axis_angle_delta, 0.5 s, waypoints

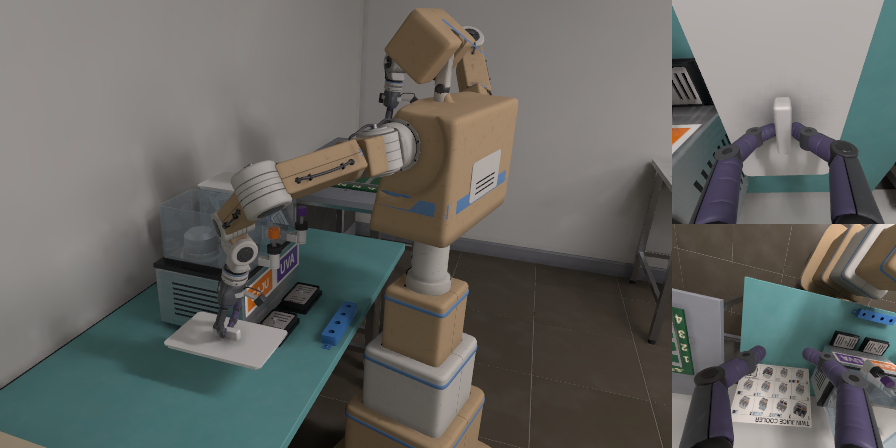R 349 -328 475, 8 4 -100, -43 90 0, 42, tips 0 -29 146, 0 29 147. L 306 481 134, 20 4 -98, -26 97 -2, 11, tips 0 14 145, 0 -14 146. Base. Camera -544 1271 868, 52 -77 -37, -82 -57 3

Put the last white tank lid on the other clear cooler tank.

right position: 0.0 0.0 0.0; gripper: 4.1; thumb: 0.0 0.0 0.0; index: 0.0 0.0 0.0
left position: 9.4 5.5 14.4; rotation: -0.87 0.49 -0.12 0.6; gripper: 0.0; thumb: 0.0 -2.8 -1.7; index: 0.0 4.1 -2.8
base: 0.0 0.0 0.0
